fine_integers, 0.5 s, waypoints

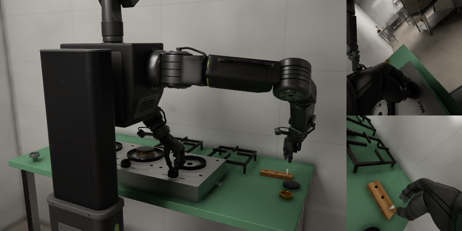R 490 -468 83, 0 0 -100, 94 35 0, 18, tips 12 24 104, 20 55 105, 5 55 105, -8 34 56, -18 33 50. L 188 -134 93, 0 0 -100, -5 100 0, 7, tips 12 -28 104, 20 -47 106, 5 -48 105, -8 -36 47, -18 -35 42. Base. Camera -734 -637 521, 86 47 -22, 48 -88 -1
49016,-46812,8311,-17956,-25759,-31,1813,1212,2397,10432,1977,5461,10505,530,5478,10524,-842,3384,5558,-1780,3266,5020,18813,-13421,9292,846,-31362,21,679,1236,-2840,10440,2003,-4727,10567,508,-4833,10521,-809,-3572,4700,-1845,-3545,4244,0,0,0

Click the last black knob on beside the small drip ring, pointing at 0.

49006,-46787,8330,-17955,-25756,-33,1816,1213,2356,10439,2033,5391,10511,527,5485,10522,-850,3391,5497,-1757,3258,5025,18797,-13409,7990,844,-31442,64,0,1443,-4809,9631,1779,-3653,10150,456,-3954,10120,-819,-3495,4762,-1821,-3548,4238,4,-4,-1
